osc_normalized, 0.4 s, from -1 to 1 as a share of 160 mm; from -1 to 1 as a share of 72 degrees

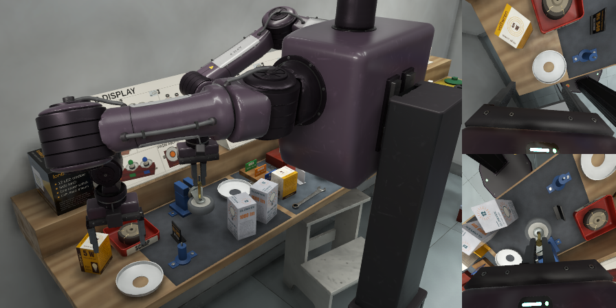R 455 56 164, 0 0 -100, 52 85 0, 12. L 403 359 152, 0 0 -100, -50 -87 0, 96. Base. Camera -343 743 810, 62 -63 -47, -72 -69 -1

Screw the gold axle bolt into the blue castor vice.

[-0.002, -0.024, -0.004, 0.000, 0.000, 0.000, 1.00, 0.000, -0.013, 0.001, 0.000, 0.000, 0.000, -0.74, 0.000, 0.000, 0.000]
